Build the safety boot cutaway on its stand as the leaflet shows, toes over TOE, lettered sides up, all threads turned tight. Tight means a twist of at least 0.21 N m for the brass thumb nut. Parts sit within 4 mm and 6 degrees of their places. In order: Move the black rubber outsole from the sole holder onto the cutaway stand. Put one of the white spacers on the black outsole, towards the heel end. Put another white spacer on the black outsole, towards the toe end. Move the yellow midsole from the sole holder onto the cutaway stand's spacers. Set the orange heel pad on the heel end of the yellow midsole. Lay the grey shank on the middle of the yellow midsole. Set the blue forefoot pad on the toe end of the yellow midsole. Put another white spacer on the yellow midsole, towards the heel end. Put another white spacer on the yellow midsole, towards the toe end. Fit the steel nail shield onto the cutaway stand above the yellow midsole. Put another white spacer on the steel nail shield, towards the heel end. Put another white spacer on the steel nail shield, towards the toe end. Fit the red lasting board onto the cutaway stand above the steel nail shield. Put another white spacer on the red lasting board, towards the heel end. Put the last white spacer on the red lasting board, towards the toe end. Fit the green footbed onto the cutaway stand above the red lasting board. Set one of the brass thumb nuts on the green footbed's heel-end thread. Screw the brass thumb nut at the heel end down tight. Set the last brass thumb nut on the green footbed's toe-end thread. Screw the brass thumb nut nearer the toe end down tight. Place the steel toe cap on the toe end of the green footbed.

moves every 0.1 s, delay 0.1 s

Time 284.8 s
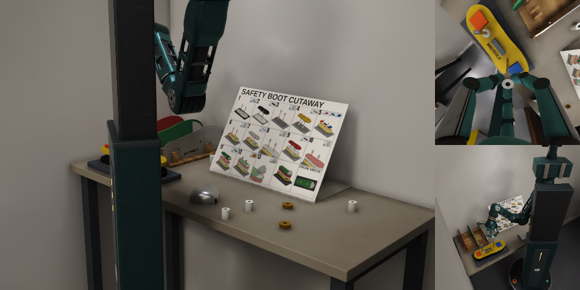C516 R442595689500600500593500464016t500484652i514508653m486508652e484575635

R501515500
R501511500m513493493
R500506500
hold
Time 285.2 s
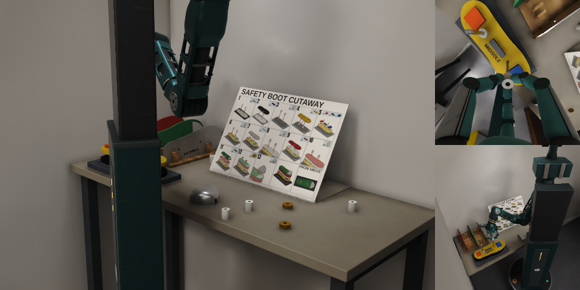C516 R442602689500600500593500464016t500484652i514508653m486508652e485577632

hold
R500500500
R500501500t500509496i487493492m512493494
R500509500t500507497i489494494m510494496
R500518500t500506497i490495495m508495496
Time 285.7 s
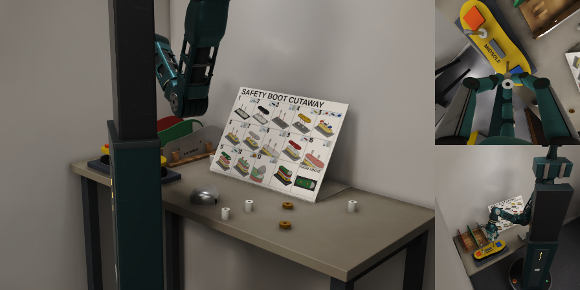C516 R442602689500600500593500464016t500484652i514508652m486508652e485577632

R500525500t500505498i491495496m508496497
R500528500i492496496m507496497
R500529500t500505498i492496496m506496497
R500529500i493496496
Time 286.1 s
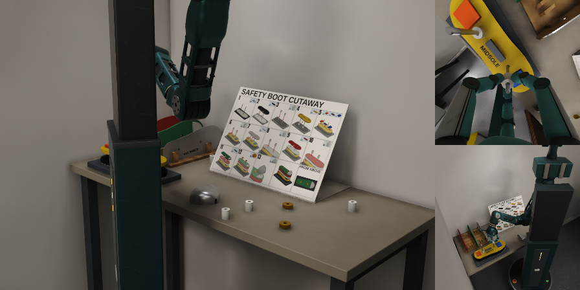C516 R442613689500600500593500464017t500483652i514508653m485508653e487578629

R500528500t500504498
R500525500m506497497
R500520500i493497497
R500514500
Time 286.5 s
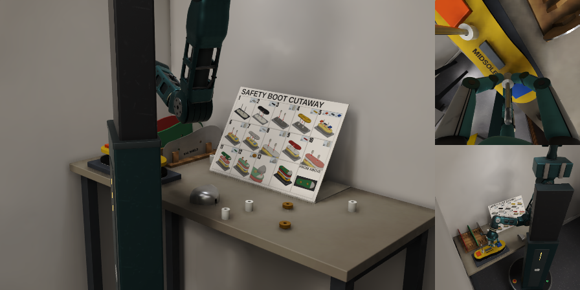C516 R442623689500600500593500464017t500483652i514508652m485508653e488579626

R500507500
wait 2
Rt500503499i495498498m504498498
Rt500501499i498499499m501499499
Rt500499500i501500500m499500500
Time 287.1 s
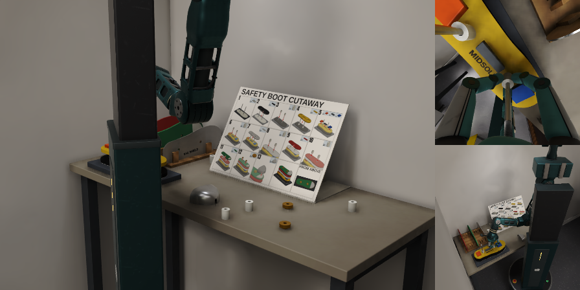C516 R442627689500600500593500464017t500483652i515508653m485509653e489579625

Rt500499500i501501500
Rt500498500i502501500m498501500
Rt500497500i502501500m498501500
Rt500494500i505503500m495503500
Rt500492500i507504500m493504500
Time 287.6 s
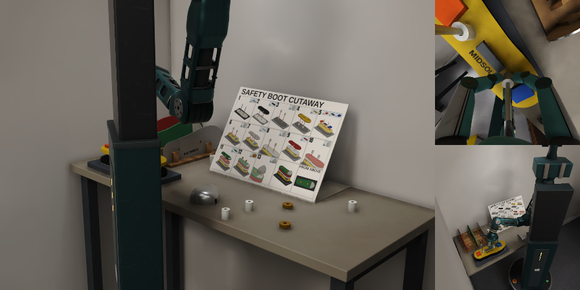C516 R442627689500600500593500464022t500481652i517510653m483510653e489579625

Rt500494500
hold
hold
hold
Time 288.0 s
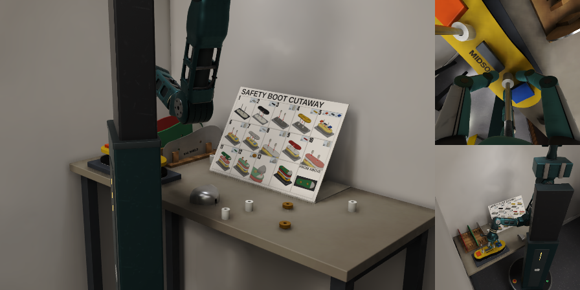C516 R442627689500600500593500464038t500473652i523514653m476514653e489579625

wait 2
R500498500
R500489500
R500478500
R500465500
R501456500
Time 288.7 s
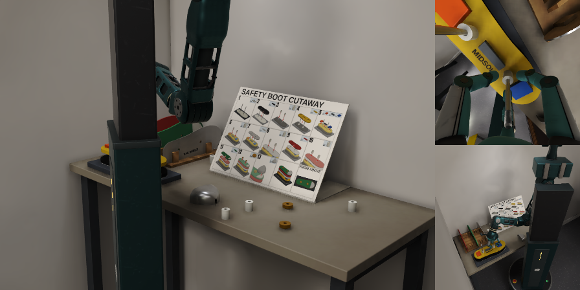C516 R442624689500600500593500464038t500473652i524514653m476514653e489579626

R502454501
R505459503502499500500
R513469508505499501500
R522477516509499502500
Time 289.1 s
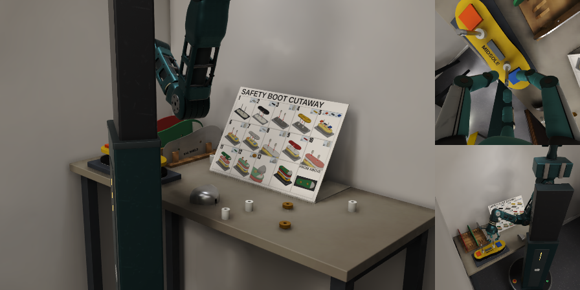C516 R442607690500600501593501464038t500473652i524514653m476514653e487577630

R532486526513499501500
R539492535516500500500
R543496540516501499500
R544498543515503498500
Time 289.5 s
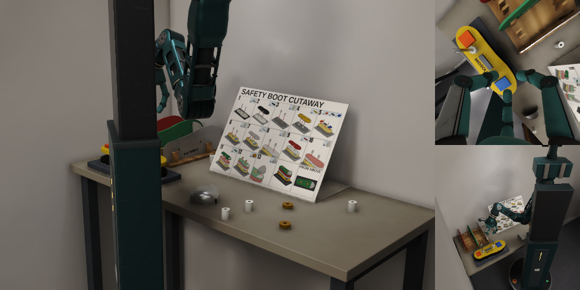C516 R454598700498598519594509466038t500473652i524514653m476514653e491578631

R545499543514504497500
R545498543514504496500
R545497542513504495500
R545495541512505495500
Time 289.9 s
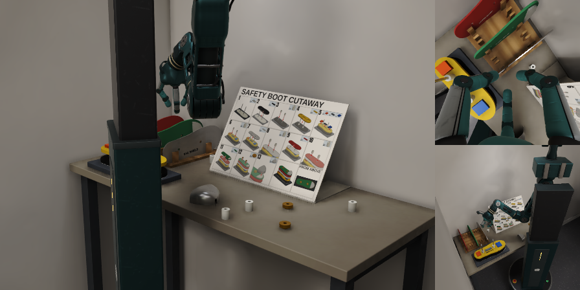C516 R470597716501593536593512464038t500473652i524514653m476514653e497578633

R543494538511505495500
R538493534510504495500
R529493526508503496500
R520494517505502498500
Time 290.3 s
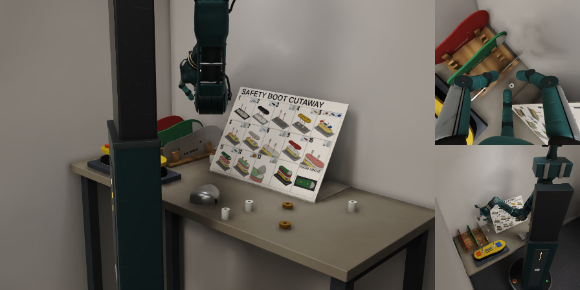C516 R491595734511585551591512460038t500473652i524514653m476514653e501576638

R510496508503501499500
hold
R500500500
hold
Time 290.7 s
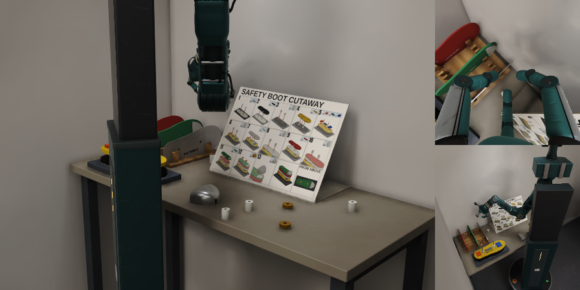C516 R496593739514582555590512459038t500473652i524514653m476514653e502575640

B499500499
R500500500 B491500493
B476500480
R499499499 B459501466
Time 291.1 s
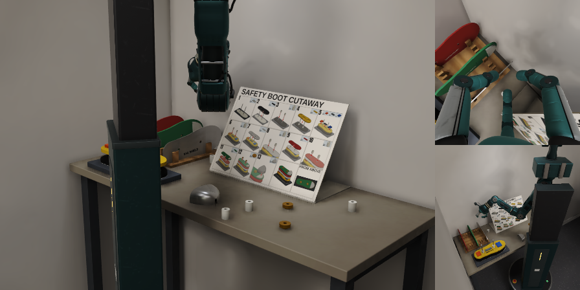C516 R496593739514582555590512459038t500473652i524514653m476514653e502575640

B448502457
B445502455
B449502459
B461501468
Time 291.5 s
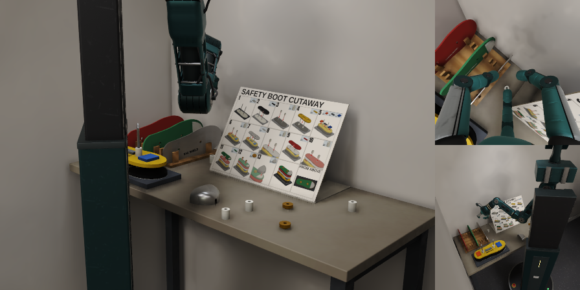C516 R492593733520582553585512449038t500473652i524514653m476514653e488575634

B477501481
R505502502 B490500494
B488500501
B476500502
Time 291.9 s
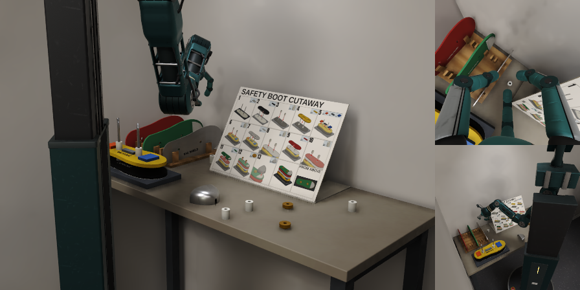C516 R489593730524582552582512444038t500473652i524514653m476514653e478575631

B460500501
B449500501
B440500501
B435500500
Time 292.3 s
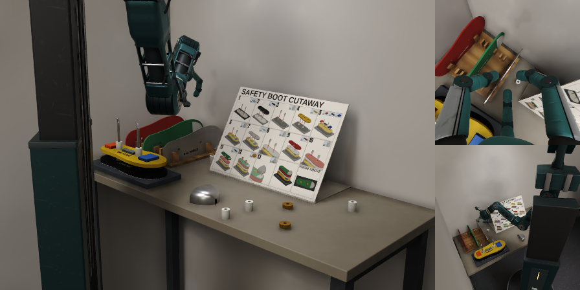C516 R476593729523582552582513444038t500473652i524514653m476514653e464575630

B434500500
B436500500
B442500500
B450500500
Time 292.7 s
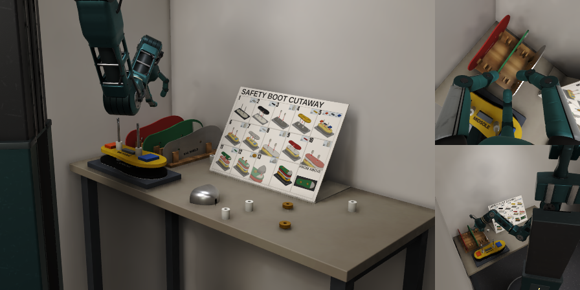C516 R452593728523582552582512444038t500473652i524514653m476514653e438575628

B461500500
B473500500
hold
hold
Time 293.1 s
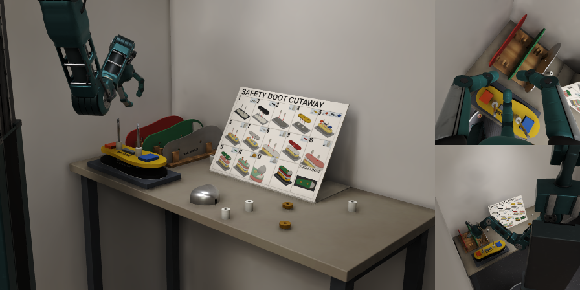C516 R431593726524582552582512444038t500473652i524514653m476514653e421575627

hold
R511505499502501499500t500505500i495497500m505497500 B499500500
R517510497503501497500
R527519495505502495500t500505500i495497500m505497500
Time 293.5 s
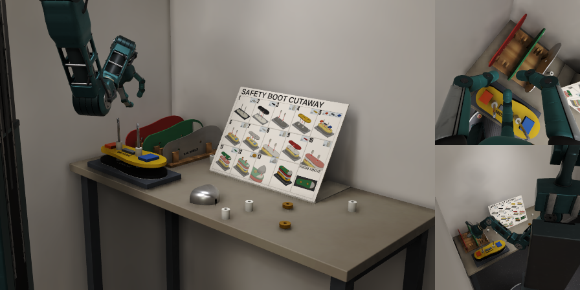C516 R433593726524582553582513444036t500474652i523513653m477513653e420575627

R537524495507503493500t500501500i498499499m502499499
R548529494507505492500t500504498i494496497m506497497
R553530494507507491500t500502500i498499500m502499500
R554528494506508490500t500502499i497499499m502499499
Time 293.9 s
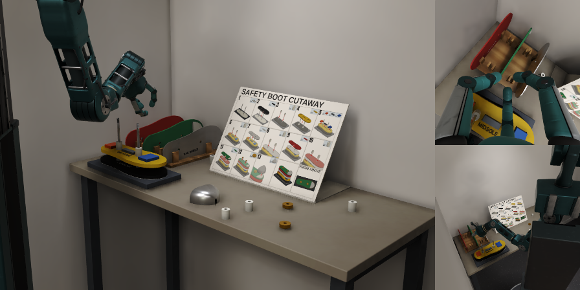C516 R447602724533575558580510441025t500479652i517510652m482510652e422577620

R552525495505508489500t500502500i497498499m503498499
R548523496503508490500t500500501i501501501m499500501
R543522498502507492500t500501500i499499500m501499500
R531520502501504495500t500499501i503501501m498501501
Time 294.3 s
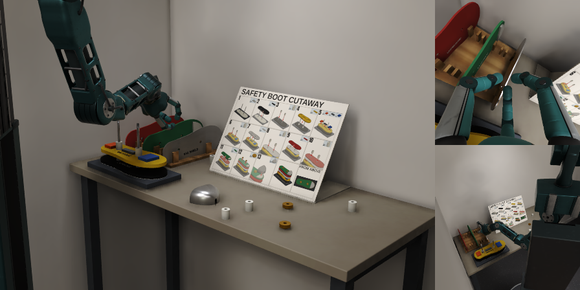C516 R469613722549565558574503433018t500481652i514508651m485509651e425578617

R518516504501502497500
R507510503
R502504501
hold
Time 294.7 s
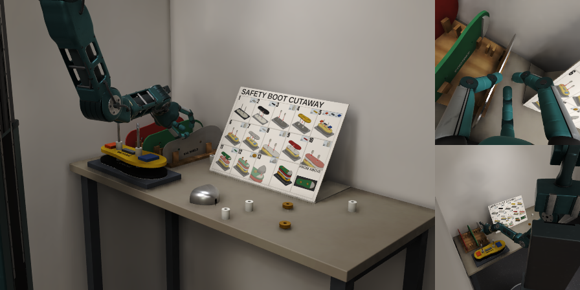C516 R478620723555561557572501430022t500480652i517510652m484509652e428576620

hold
hold
hold
hold
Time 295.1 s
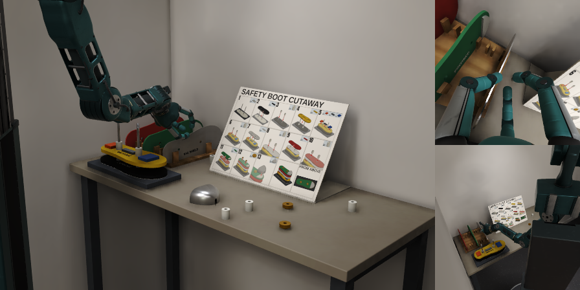C516 R478620723555561557572501430022t500480653i517510652m484509652e428576620

R496503504
R493507508
R495511510
R499515509
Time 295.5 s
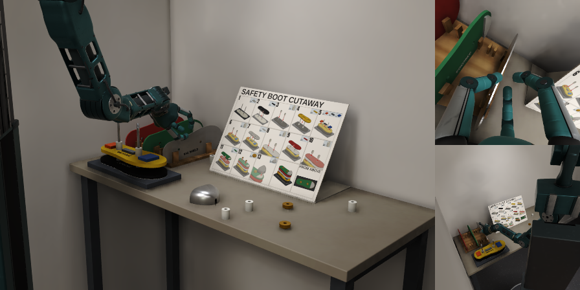C516 R477621725555561557572501430022t500480653i517510652m484509652e428576621

R503515507
R504514504
R504507502500500499500
R501503500
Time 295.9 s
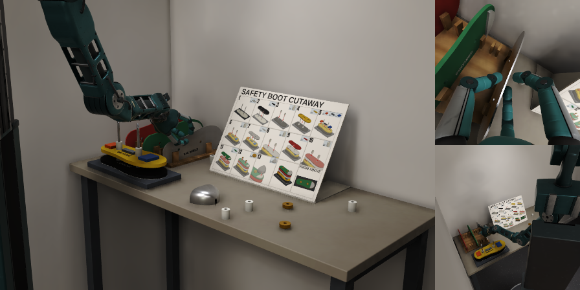C516 R478627728555561557572500430022t500480653i517510652m484509652e430574626

hold
hold
Rt500503500i498499500m501499501
Rt500505500i496498500m503498501
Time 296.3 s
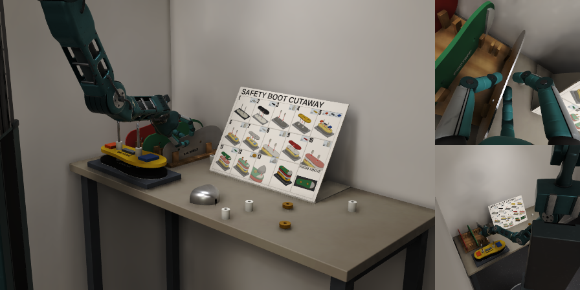C516 R478628728555561557572500430022t500480653i517510652m484509652e430573626

Rt500505500m504498500
Rt500505500i496498500m505497500
Rt500505500i496498500m505497500
Rt500505500i496498500m505497500
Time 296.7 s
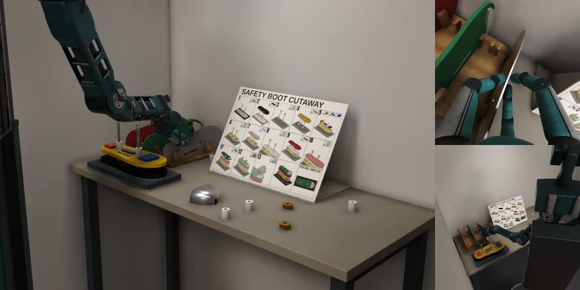C516 R478628728555561557572500430013t500486653i513508652m487508653e430573626

Rt500505500i496498500m505497500
Rt500500499i496497500m501500499
Rt500507496i492496495m509495494
Rt500519488i479488484m523487483
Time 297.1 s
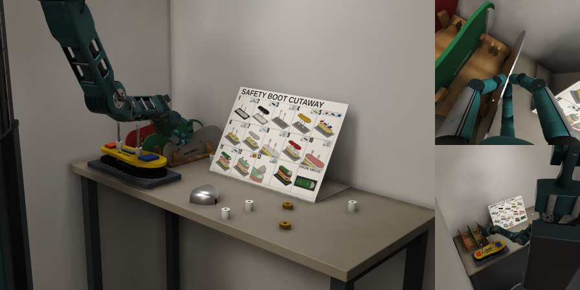C516 R478628728555561557572500430006t500488653i509505653m491505653e430573626

Rt500530480i470483472m532481471
Rt500532477i470483472m532481470
R500497500t500531478i472483474m530482472
R500489501i470483472m530482472
R500478501t500530479m532482470
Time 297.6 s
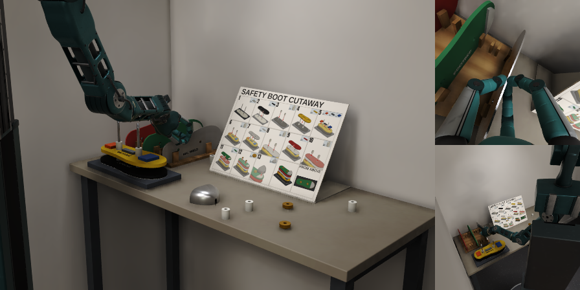C516 R478628728555561557572500430000t500490652i506503649m495503650e430573626

R500469500
R499465499
R500467497499501497500
R500473493498502494500
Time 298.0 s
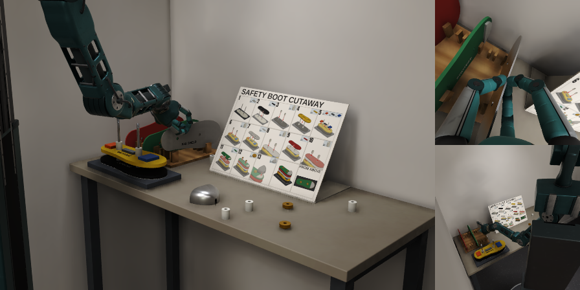C516 R478619728555561557572500430000t500490652i505503649m495503650e429575624

R497479485496503487500
R492482477494505481500
R484480468494505477500
R477477461495503476500
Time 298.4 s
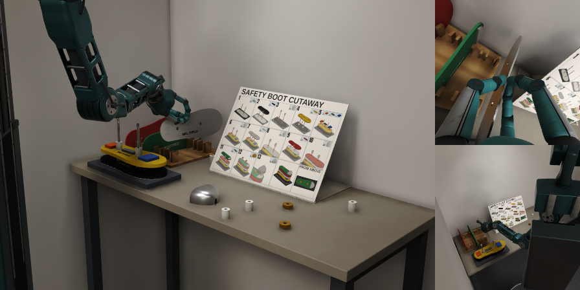C516 R477609724564557552569488429000t500490652i505503649m495503650e425577619

R473477457496501478500
R472478456496500480500
R473481455496499483500
R474484453495499486500
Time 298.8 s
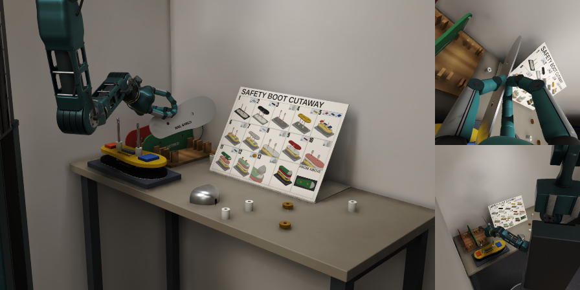C516 R467599706581536546558461428000t500490652i505503649m495503650e415582603

R475488451493499489500
R476491450491498490500
R479495449489498491500
R483501449487498492500
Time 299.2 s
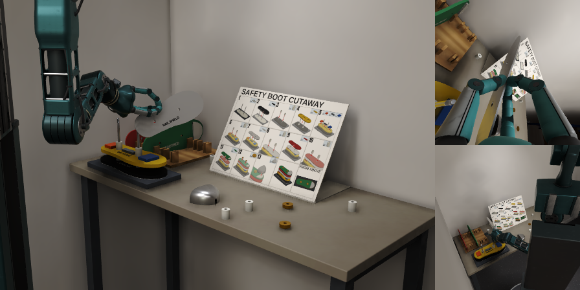C516 R458593689585527545552447433000t500490652i505503649m495503650e412583584

R487508451485499494500
R490515453483500495500
R493522456481501495500
R495529459479502494500
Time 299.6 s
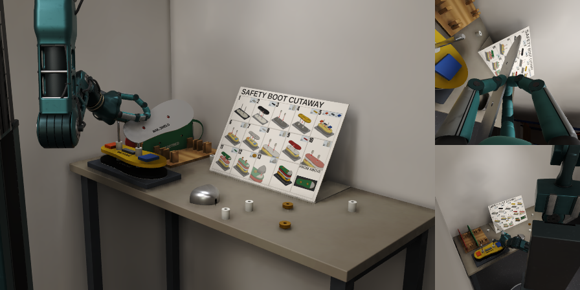C516 R451595666587528542548429448000t500490652i505503649m495503650e414581568

R499537462478504493500
R502542465477506492500
R505545469477508490500
R506546474479508487500
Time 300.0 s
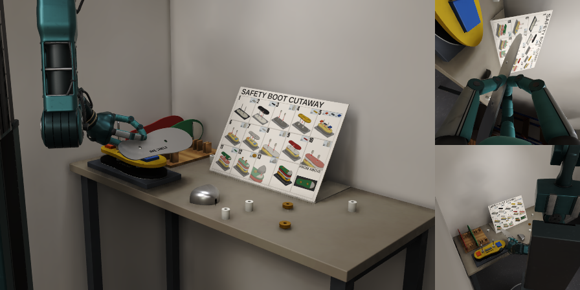C516 R450610649591530528538413470000t500490652i505503649m495503650e418579563

R507545481481509485500
R507541486484508484500
R506536493488507484500
R505531497492504485500
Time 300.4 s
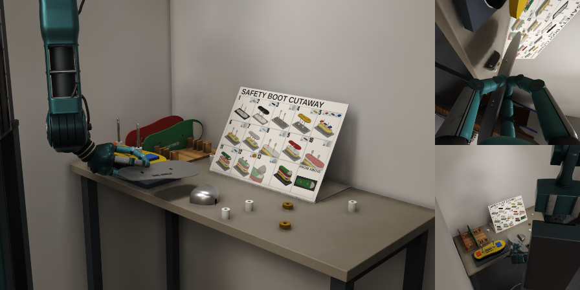C516 R454627640598516510517402492000t500490652i505503649m495503650e418581572

R503524500495502490500
R502518500497501495500
R500510500499501498500
R500504500
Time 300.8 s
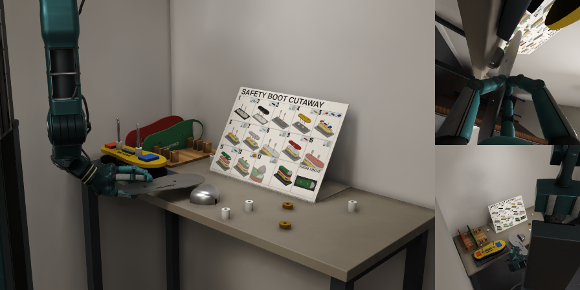C516 R455637640600501506501400500000t500490652i505503649m495503650e414583584

R500501500
hold
hold
hold
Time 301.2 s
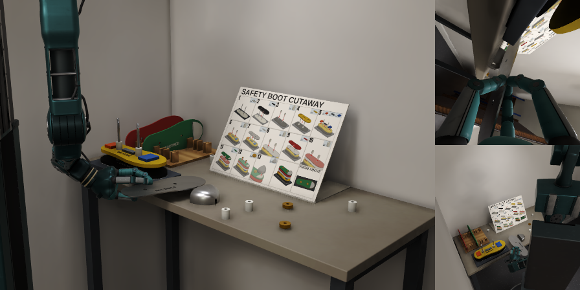C516 R455639640600501505501400500000t500490652i505503649m495503650e414583585

R500500500500500499500
hold
hold
hold
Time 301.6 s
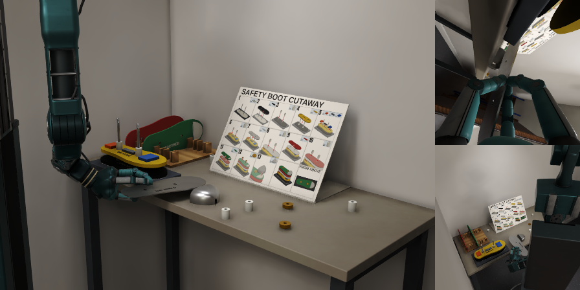C516 R455639640600500505500400500000t500490652i505503649m495503650e414583585

R497507500500497499500
R495514500500495499500
R495518500500495499500
R496517500500497500500
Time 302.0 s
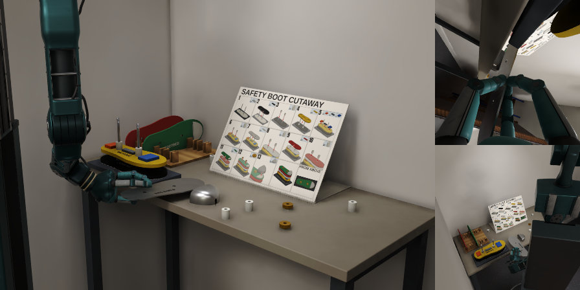C516 R454642640600500509500400500000t500490652i505503649m495503650e414583586

R498514500500498500500
R499510500
R500506500
R500502500
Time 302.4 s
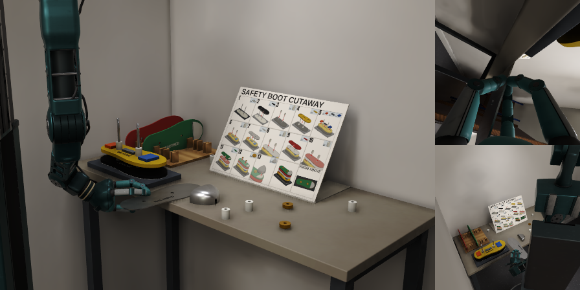C516 R453648640599500512500400500000t500490652i505503649m495503650e413583590

hold
hold
Rt500516491i484490488m518490487
R500500500t500501500i499500500m501500500
Rt500499500i501500500m499500500
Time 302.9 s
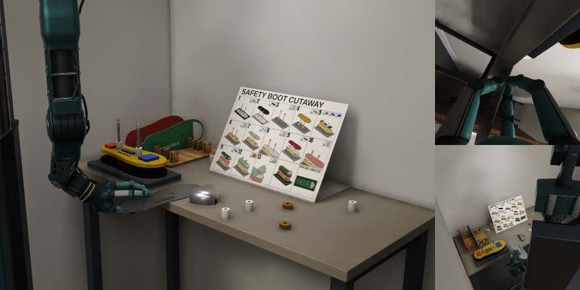C516 R453648640599500512500400500000t500490652i505503649m495503650e412583590

Rt500499500i501501500m499501500
Rt500499499i501501499m499501499
Rt500499499i502501499m499501499
Rt500493499i508505501m492505501
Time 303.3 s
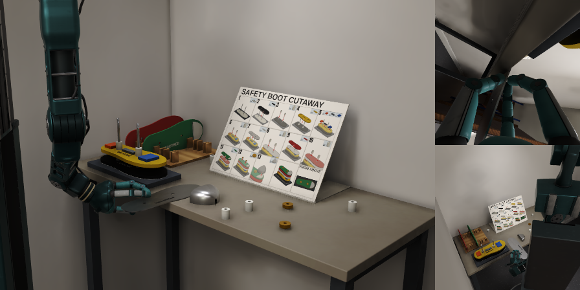C516 R453648640599500512500400500005t500485653i508505650m492504651e412583590

Rt500487498i512507502m487507501
Rt500489499i511506502
Rt500495500i507504501m492505501
Rt500500501i504502501
